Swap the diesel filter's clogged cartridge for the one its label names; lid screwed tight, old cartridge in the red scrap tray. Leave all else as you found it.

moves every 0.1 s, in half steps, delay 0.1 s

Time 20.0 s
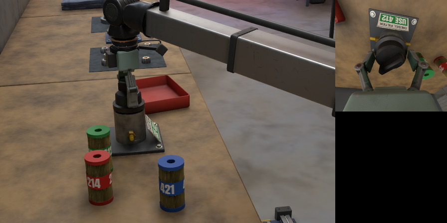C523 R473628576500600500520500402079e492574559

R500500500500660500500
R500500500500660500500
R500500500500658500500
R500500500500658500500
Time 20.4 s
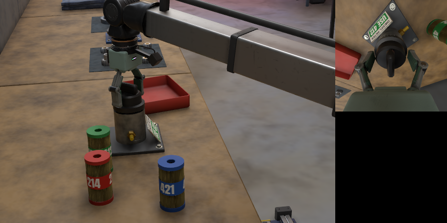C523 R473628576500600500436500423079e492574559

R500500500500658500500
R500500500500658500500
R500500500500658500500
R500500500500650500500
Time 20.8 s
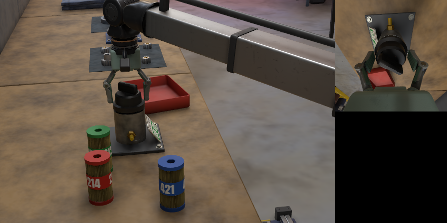C523 R473628576500600500400500501079e492574559

R500500500500612500500
R500500500500566500460
R500500500500532500460
R500500500500514500460
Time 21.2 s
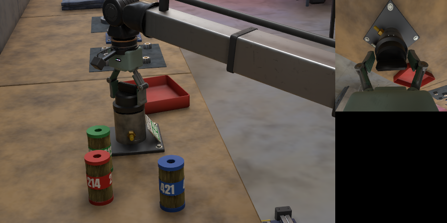C523 R473628576500600500423500564079e492574559

R500500500500504500460
R500500500500490500460
R500500500500446500490
R500500500500398500490
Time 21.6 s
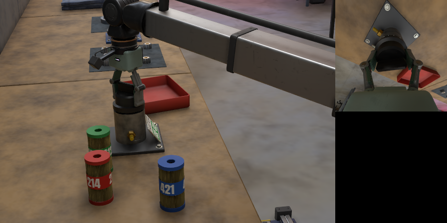C523 R473628576500600500426500567066e492574559

R500500500500362500490
R500500500500348500500
R500500500500342500500
R500500500500340500500
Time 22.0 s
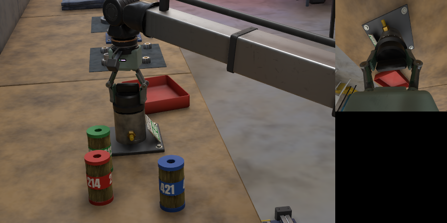C523 R473628576500600500400500509065e492574559

R500500500500340500500
R500500500500340500500
R500500500500340500500
R500500500500340500500
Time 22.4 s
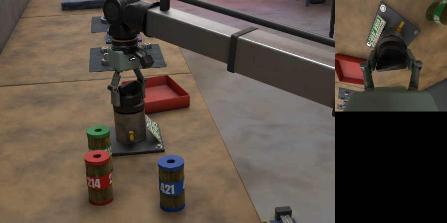C523 R473628576500600500430500428065e492574559

R500500500500340500500
R499500498500340500500
R499498498500340500500
R499498498500340500500
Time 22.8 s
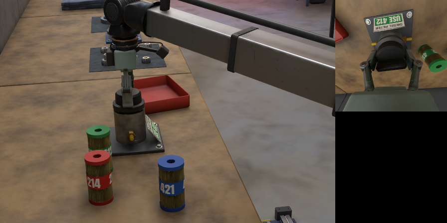C523 R473628576500600500512500401065e492574559

R499498498500340500500
R499496498500340500500
R499496498500340500500
R499494498500340500500
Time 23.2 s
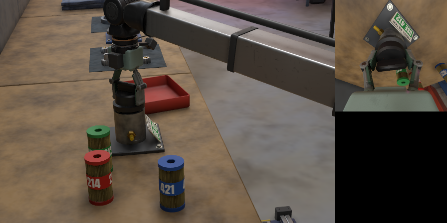C523 R473628576500600500585500447065e492574560

R500494497500340500500
R500494497500348500500
R500494497500388500500
hold
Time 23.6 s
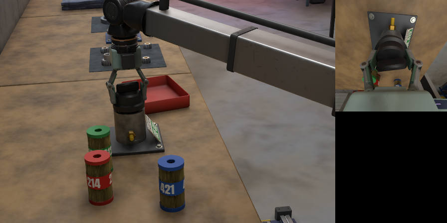C523 R473628576500600500595500533065e492574560

hold
hold
hold
hold
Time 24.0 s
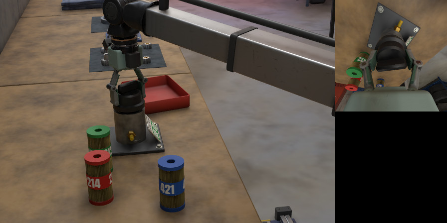C523 R473628576500600500582500557065e492574560

R502498499
hold
hold
hold
R500500500500500500500
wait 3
R502496499500502500514
R500494497500512500500
R500496497500554500500
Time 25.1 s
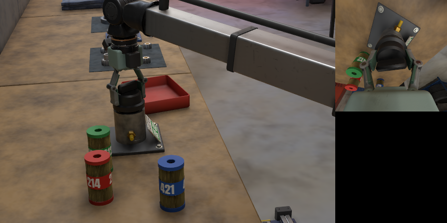C523 R473628576500600500582500557066e492574560

R499498498500600500500
R500502500500636500500
R500502500500650500500
R500502500500656500500
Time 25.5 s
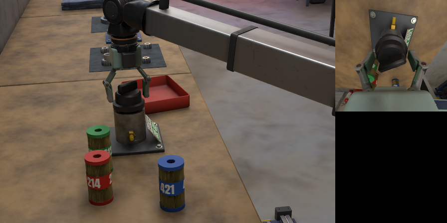C523 R473627576500600500599500517080e492573559

R500502500500658500500
R500502500500658500500
R500502500500658500500
R500502500500658500500
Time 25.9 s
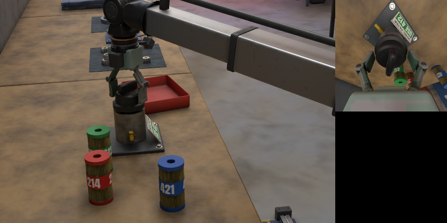C523 R473628576500600500576500435080e492574559

R500502500500658500500
R500500500500660500500
R500500500500660500500
R500500500500658500500
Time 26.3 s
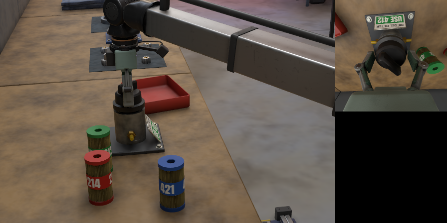C523 R473628576500600500498500400080e492574559

R500500500500658500500
R500500500500658500500
R500500500500658500500
R500500500498658501500
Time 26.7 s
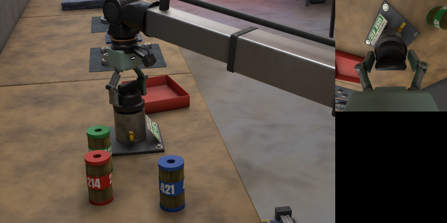C523 R473628576500600500421500439080e492574559

R500500500498658501500
R500500500500660500500
R500500500500652500500
R500500500500612500500
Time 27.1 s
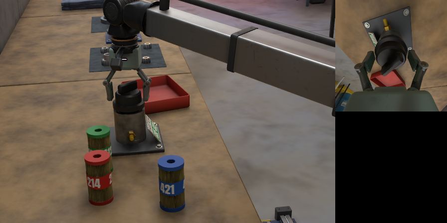C523 R473628576500600500403500522080e492574559

R500500500500566500460
R500500500500530500460
R500500500500514500460
R500500500500504500460
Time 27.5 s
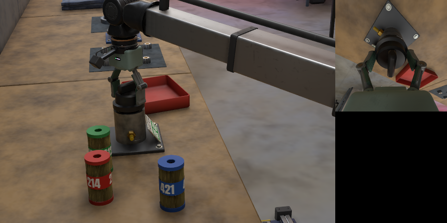C523 R473628576500600500425500566067e492574559

R500500500500490500490
R500500500500446500490
R500500500500398500490
R500500500500364500500
